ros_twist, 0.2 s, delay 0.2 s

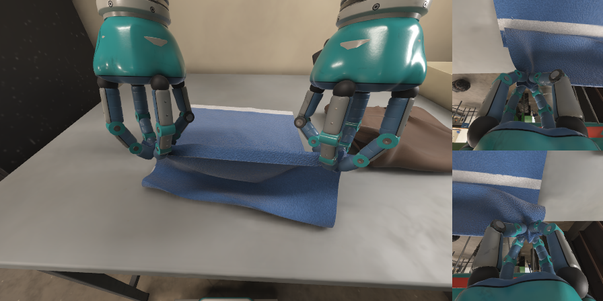R 296 -126 908, -33 2 -94, -70 -67 23, 9, tips 0 -12 118, 10 0 122, 0 11 123, -9 0 123. L 314 86 907, -33 2 -94, 62 -75 -24, 9, tips 0 12 119, 10 0 123, 0 -10 122, -8 0 123. Base. Head 0 43. Camera 159 0 1046, 73 0 -68, 0 -100 0

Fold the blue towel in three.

right_twist: {linear: {x: 0.026, y: 0.010, z: -0.048}, angular: {x: 0.00, y: 0.23, z: -0.09}}
right_gripper: {position: 0.000}
right_thumb: {thumb_x: 0.000, thumb_y: 0.000, thumb_z: 0.000}
right_index: {index_x: 0.000, index_y: 0.000, index_z: 0.000}
right_middle: {middle_x: 0.000, middle_y: 0.000, middle_z: 0.000}
right_ring: {ring_x: 0.000, ring_y: 0.000, ring_z: 0.000}
left_twist: {linear: {x: 0.029, y: 0.007, z: -0.053}, angular: {x: 0.04, y: 0.22, z: -0.03}}
left_gripper: {position: 0.000}
left_thumb: {thumb_x: 0.000, thumb_y: 0.000, thumb_z: 0.000}
left_index: {index_x: 0.000, index_y: 0.000, index_z: 0.000}
left_middle: {middle_x: 0.000, middle_y: 0.000, middle_z: 0.000}
left_ring: {ring_x: 0.000, ring_y: 0.000, ring_z: 0.000}
cmd_vel: {linear: {x: 0.000, y: 0.000}, angular: {z: 0.00}}
head: {pan: 0.00, tilt: 0.00}
